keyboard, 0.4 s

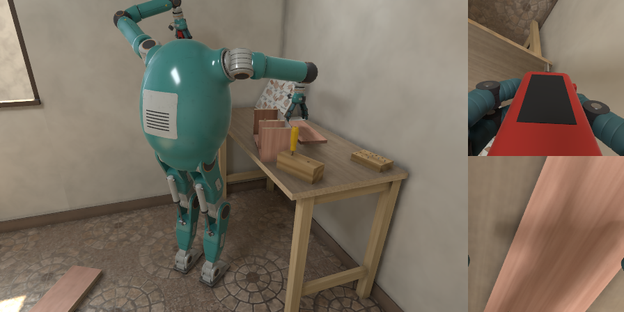R 363 477 1599, -2 100 -6, 80 5 60, 126, tips 0 -75 145, 12 74 146, -12 74 146. L -293 95 1840, 13 95 29, -75 -10 66, 35, tips 0 26 144, 12 -26 146, -12 -26 146. Base. Camera 1325, 0 41 91, 100 -1 0

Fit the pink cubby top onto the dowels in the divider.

R> d29 f30 w4 i2 e21 l1 L> x15
